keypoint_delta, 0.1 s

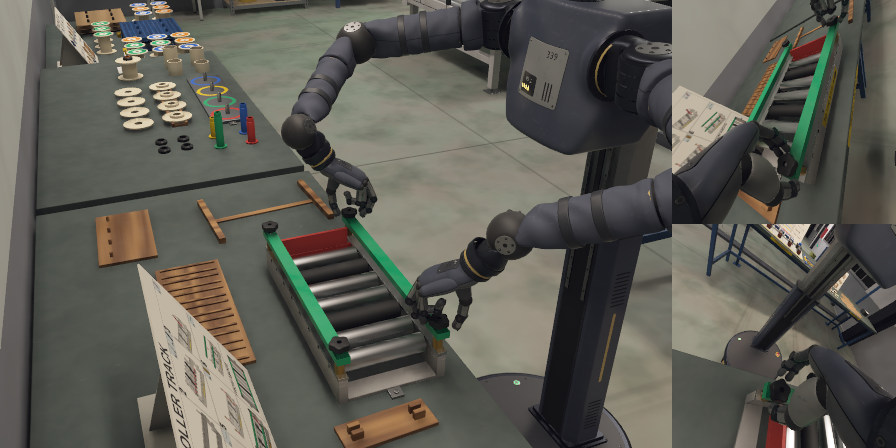R 19 714 1345, 0 100 0, 100 0 7, 40, tips 15 19 124, 24 74 125, 6 75 125, -10 41 66, -21 39 60. L 166 715 947, 1 100 0, 91 -1 -42, 41, tips 15 -19 125, 24 -74 125, 7 -75 125, -10 -40 66, -21 -39 60. Base. Camera 830, -1 49 87, 100 2 0

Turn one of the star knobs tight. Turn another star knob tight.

R501500499496500488500501517t499501500i500500500m500500500r500500500l500500500 L500500500509500512491500487t500500500m500500500r500500500l500500500 B500500500
